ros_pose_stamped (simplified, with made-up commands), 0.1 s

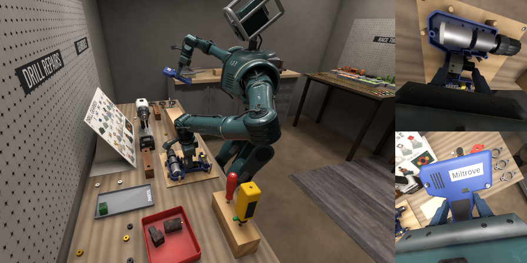R 405 -224 299, 41 0 -91, 0 -100 0, 57. L 318 302 56, -8 -20 -98, 28 -94 18, 54. Base. Camera 300 984 592, -2 -87 -50, -100 1 3
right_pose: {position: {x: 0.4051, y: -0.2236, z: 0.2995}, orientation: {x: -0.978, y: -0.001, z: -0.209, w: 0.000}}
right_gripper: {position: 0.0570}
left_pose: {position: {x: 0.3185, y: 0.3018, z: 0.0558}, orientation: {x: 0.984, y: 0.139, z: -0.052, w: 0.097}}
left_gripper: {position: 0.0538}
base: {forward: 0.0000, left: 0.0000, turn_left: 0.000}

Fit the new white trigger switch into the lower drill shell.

right_pose: {position: {x: 0.4049, y: -0.2233, z: 0.2999}, orientation: {x: -0.978, y: -0.001, z: -0.209, w: 0.000}}
right_gripper: {position: 0.0471}
left_pose: {position: {x: 0.3191, y: 0.3015, z: 0.0528}, orientation: {x: 0.984, y: 0.142, z: -0.074, w: 0.079}}
left_gripper: {position: 0.0441}
base: {forward: -0.0001, left: 0.0002, turn_left: 0.000}
